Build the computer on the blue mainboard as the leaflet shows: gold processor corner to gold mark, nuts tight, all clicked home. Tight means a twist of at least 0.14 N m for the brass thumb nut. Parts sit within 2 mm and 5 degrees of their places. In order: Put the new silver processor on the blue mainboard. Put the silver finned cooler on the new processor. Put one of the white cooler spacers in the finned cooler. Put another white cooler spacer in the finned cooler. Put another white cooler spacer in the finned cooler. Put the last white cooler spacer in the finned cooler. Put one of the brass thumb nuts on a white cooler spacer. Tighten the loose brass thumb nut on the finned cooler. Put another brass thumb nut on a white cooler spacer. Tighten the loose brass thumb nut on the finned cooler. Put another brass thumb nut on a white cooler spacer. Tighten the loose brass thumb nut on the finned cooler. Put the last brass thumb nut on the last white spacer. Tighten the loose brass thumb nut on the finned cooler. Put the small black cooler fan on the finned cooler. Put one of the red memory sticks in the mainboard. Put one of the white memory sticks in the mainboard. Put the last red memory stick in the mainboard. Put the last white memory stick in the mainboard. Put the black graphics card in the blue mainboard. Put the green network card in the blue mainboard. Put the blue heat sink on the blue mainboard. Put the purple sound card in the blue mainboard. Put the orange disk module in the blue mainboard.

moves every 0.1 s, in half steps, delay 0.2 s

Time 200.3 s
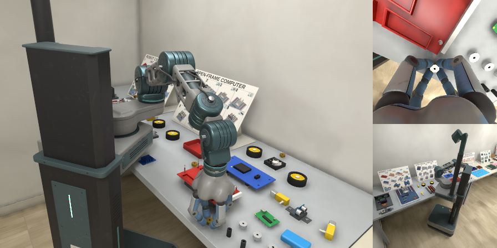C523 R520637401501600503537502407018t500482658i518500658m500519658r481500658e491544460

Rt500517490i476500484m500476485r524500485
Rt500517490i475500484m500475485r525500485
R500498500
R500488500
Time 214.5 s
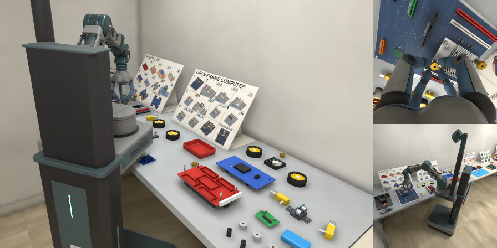C523 R414621615500600500584500554030t500476658i525500658m500525657r476500658e406524550

R500500502500384500500
R502500500500384500500e500500500
R500500498500384500500
R500500500500384500500
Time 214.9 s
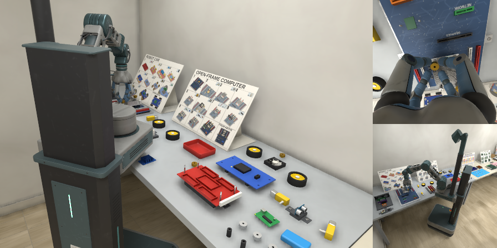C523 R414621615500600500523500597030t500476658i525500658m500525657r476500658e407523551

R500500502500386500500
R500500500500386500500
R500498498502384500500e500498498
R500500500502384500500
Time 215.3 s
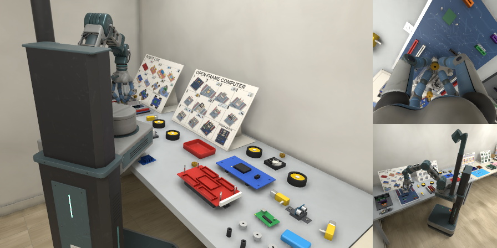C523 R414621615499600500433500574030t500476658i525500658m500525657r476500658e407522551

R500500500500384500500
R500500500500384498500
R500500500500384498500e495500497
R500498498500384500500
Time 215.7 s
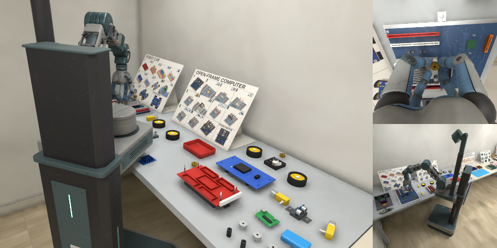C523 R414621615500600500400500497030t500476658i525500658m500525657r476500658e407521552

R500500500500388500500
R502506502500404500500
R500512500500426500500
R500510498500458500500
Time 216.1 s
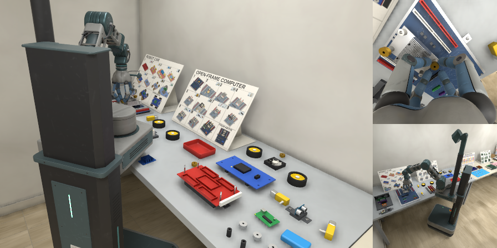C523 R414621615500600500429500429030t500476658i525500658m500525657r476500658e407521552

R502508500t500499500
hold
hold
hold
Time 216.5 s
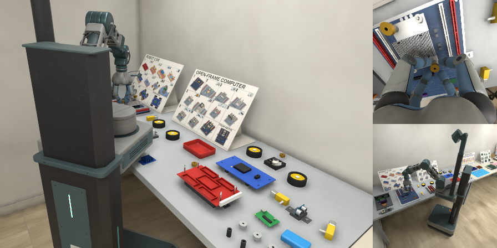C523 R414623615500600500458500409029t500477657i525500658m500525657r476500658e408521553

Rt500504500i494500500m500495500r506500500
hold
Rt500505500
Rt500505500i494500499m500495500r506500499
Rt500505500i494500499m500495500r501500499
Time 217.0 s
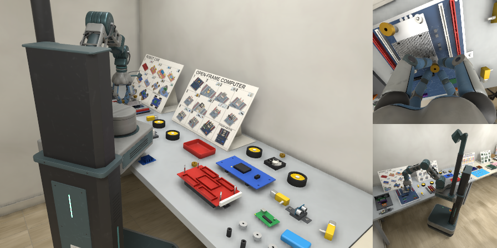C523 R414623615500600500458500409024t500479657i521500658m500522657r479500658e408521553

Rt500502499i495500498m500496499r506500498
Rt500508495i485500492m500486492r516500492
Rt500512493i480500489m500481489r522500489
R500500500500514500500i481500489r520500489
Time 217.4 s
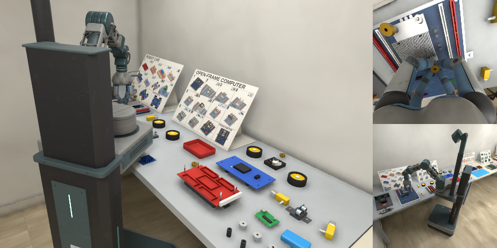C523 R414623615500600500457500409018t500482658i518500658m500519658r481500658e408521553

R500498500502542500500
R500498500502574500500e495506491
R500498500500598500500t500512493i479500488m500481489r521500488
R500498500500610500500t500514492i477500486m500478487r524500486
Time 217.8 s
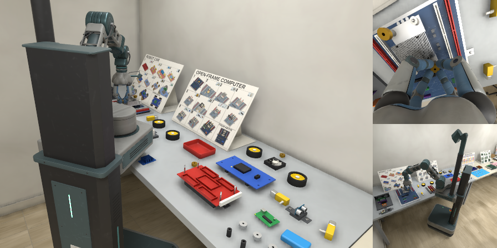C523 R414623615500600500445500416016t500483657i517500657m500518657r483500657e408521553

R500498500500614500500t500515491i475500484m500476485r526500484
R500498500500616500500t500515492
R500498500500616500500e498506498
R500498500500616502500
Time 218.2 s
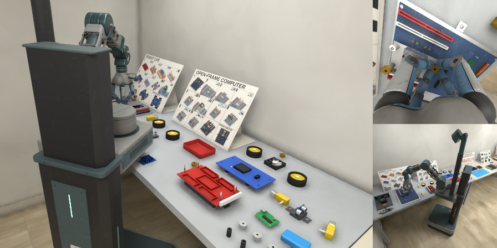C523 R414623614500600500400500490015t500484656i517500657m500517657r483500657e407522552

R500498502500616502500
R500498502500616500500e498504498
R500498502500616500500
R500498500500616500500
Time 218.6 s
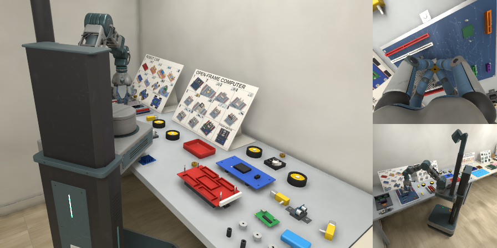C523 R414624614500600500428500569015t500484656i517500657m500517656r483500657e407523552

R502498502500616500500e497506494
R502498502500616500500
R502498502500616500500
R502498502500616502500
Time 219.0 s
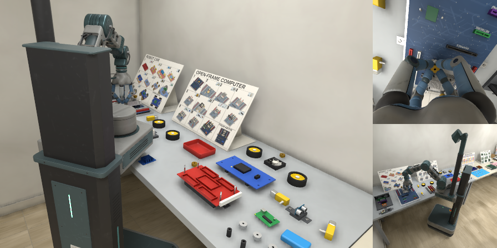C523 R414624614500600500506500600015t500484656i517500657m500517656r483500657e406524551

R502498500502616502500
R502498500500616500500e499504494
R502498500500616500500
R502498500500616500500
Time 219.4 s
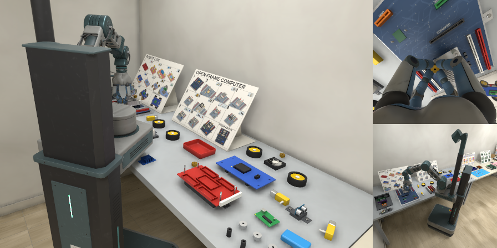C523 R414624614500600500573500568015t500484656i517500657m500517656r483500657e406524551

R502498500500616500500
R502498500500616500500e500504498
R502498500500616500500
R502498500500616500500
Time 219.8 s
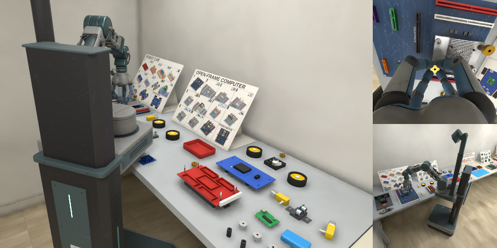C523 R414624615500600500598500478015t500484656i517500657m500517656r483500657e406525551

R502498500500616500500e497506492
R500498500500606500500
R500498500502588500500
R500498500500558500500
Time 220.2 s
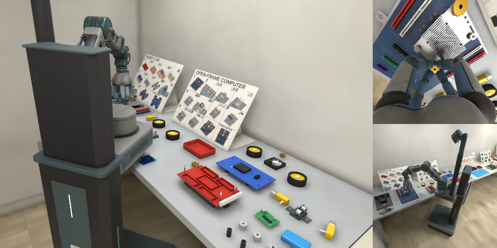C523 R414624615500600500547500412015t500484656i517500657m500517656r483500657e406527551

R500498500500526500500
hold
Rt500510495i482500490m500483490r519500489
Rm500484491r519500490
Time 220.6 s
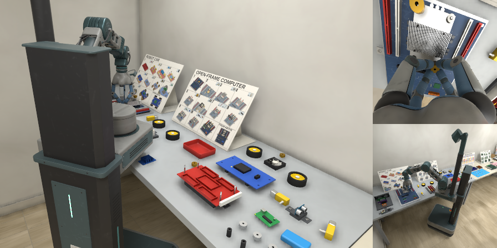C523 R414624615500600500514500401015t500484656i517500657m500517656r483500657e406526550

Rt500505498i491500496m500491496r510500496
Rt500501500i499500500m500499500r501500500
Rt500498500i502500500m500502500r498500500
Rt500496499i504500499m500504499r496500499
Rt500496499i504500499r496500499
hold
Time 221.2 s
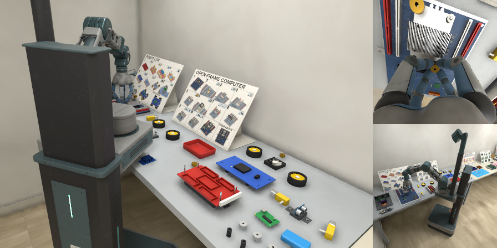C523 R414623615500600500514500401020t500481656i519500657m500520657r480500658e406526550

Rt500498501i503500500m500502500r497500500
Rt500498501m500502501
R500496498t500498501r498500500
R500490498i502500501
R502488500500484500500
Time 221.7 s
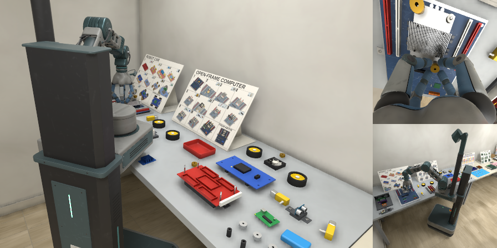C523 R414623615500600500514500401027t500477657i523500657m500523656r477500657e406526550

R502490500500458500500t500499500
R500494500500428500500
R500498500500402500500
R500500500500388500500m500501500e500502500
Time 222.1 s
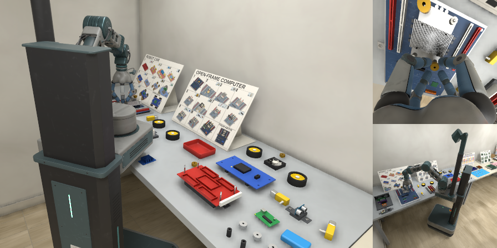C523 R414621614500600500535500406029t500476657i524500658m500524657r476500657e406525550

R500500500500384500500
R500498500500386500500
R500500500500386500500
R502500500500384500500e500500500
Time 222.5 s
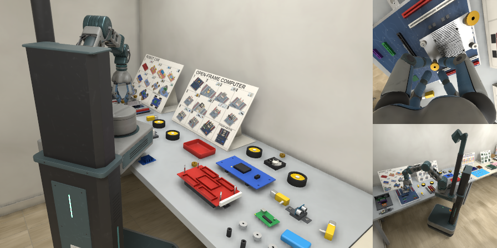C523 R414621614500600500592500462030t500476657i524500658m500524657r476500657e406524550

R500500500500384500500
R500500500500384500500
R502500502500384500500
R502500500500384500500e500502498
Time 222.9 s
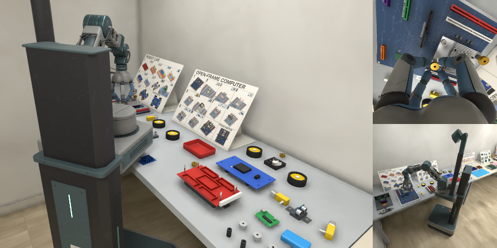C523 R414621614500600500589500545030t500476657i524500658m500525657r476500657e406524550

R500500500500384500500
R498500500500384500500
R500500500500386500500
R502500500500386500500
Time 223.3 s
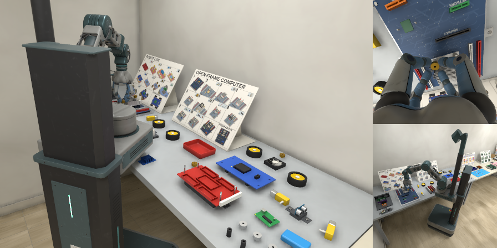C523 R414621614500600500533500594030t500476657i524500658m500525657r476500657e406524550

R500498500500384500500
R500498500500384500500e500500502
R500500500500384500500
R500500498500384500500
